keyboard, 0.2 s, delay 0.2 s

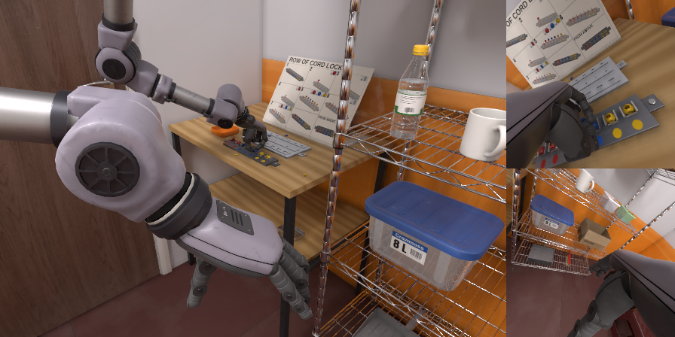R -13 303 277, 0 100 0, 98 0 17, 96, tips 15 -12 123, 26 105 124, 5 106 125, -16 106 122, -40 102 103. L 3 455 1028, -1 100 -1, -66 -2 -75, 0, tips 16 -37 108, 21 -52 108, 5 -44 66, -12 -42 59, -27 -39 53. Base. Camera 1273, 0 45 89, 100 1 0

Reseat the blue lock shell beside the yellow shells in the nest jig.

L> r2 k1 j2 thumb 0 -1 0 index 0 1 0
